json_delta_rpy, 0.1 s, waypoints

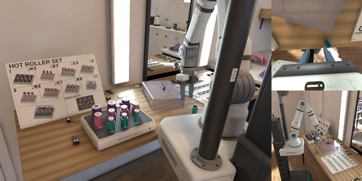R 340 -8 107, -15 -5 -99, 34 -94 0, 47. Base. Camera -446 467 533, 88 -23 -41, -24 -97 3

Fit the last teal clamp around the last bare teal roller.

{"arm": {"position": {"x": 0.0, "y": -41.2, "z": -20.0}, "rotation": {"roll": -0.5, "pitch": 0.2, "yaw": 4.0}}, "base": {"forward": 0.3, "left": 0.0, "turn_left": 0.0}}
